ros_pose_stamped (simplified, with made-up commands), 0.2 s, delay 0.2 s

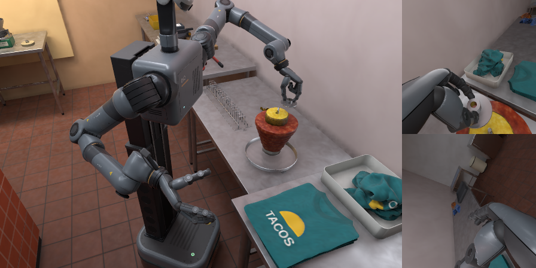R 360 -426 1200, 92 39 8, 38 -82 -42, 96, tips 17 -13 122, 29 106 123, 6 107 125, -18 107 121. L 485 264 1135, 1 -37 -93, -99 -13 4, 11, tips 17 -28 123, 25 -66 125, 6 -45 64, -14 -42 57. Base. Camera 538 -882 1775, -31 73 -61, 93 37 -2
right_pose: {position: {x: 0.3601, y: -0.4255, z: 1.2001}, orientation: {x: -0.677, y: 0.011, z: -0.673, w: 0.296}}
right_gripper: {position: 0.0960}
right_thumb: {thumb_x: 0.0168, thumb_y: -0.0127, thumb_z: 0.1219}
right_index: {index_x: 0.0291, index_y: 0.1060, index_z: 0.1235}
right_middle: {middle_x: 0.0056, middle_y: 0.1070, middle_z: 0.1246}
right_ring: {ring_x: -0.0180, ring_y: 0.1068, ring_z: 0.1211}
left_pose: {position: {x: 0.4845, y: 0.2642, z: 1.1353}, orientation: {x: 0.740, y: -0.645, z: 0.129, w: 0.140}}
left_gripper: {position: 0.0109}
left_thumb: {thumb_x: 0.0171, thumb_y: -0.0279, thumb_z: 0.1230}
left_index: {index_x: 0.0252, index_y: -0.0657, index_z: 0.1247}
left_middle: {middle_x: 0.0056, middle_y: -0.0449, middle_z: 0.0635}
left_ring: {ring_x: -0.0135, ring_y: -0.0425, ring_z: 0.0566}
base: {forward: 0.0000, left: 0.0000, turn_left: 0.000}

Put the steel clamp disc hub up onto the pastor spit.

right_pose: {position: {x: 0.3599, y: -0.4258, z: 1.2000}, orientation: {x: -0.677, y: 0.011, z: -0.674, w: 0.296}}
left_pose: {position: {x: 0.4503, y: 0.2499, z: 1.1288}, orientation: {x: 0.739, y: -0.646, z: 0.138, w: 0.136}}
left_gripper: {position: 0.0000}
left_thumb: {thumb_x: 0.0205, thumb_y: -0.0419, thumb_z: 0.1190}
left_index: {index_x: 0.0242, index_y: -0.0521, index_z: 0.1203}
left_middle: {middle_x: 0.0056, middle_y: -0.0445, middle_z: 0.0638}
left_ring: {ring_x: -0.0133, ring_y: -0.0418, ring_z: 0.0573}
base: {forward: 0.0000, left: 0.0000, turn_left: 0.001}
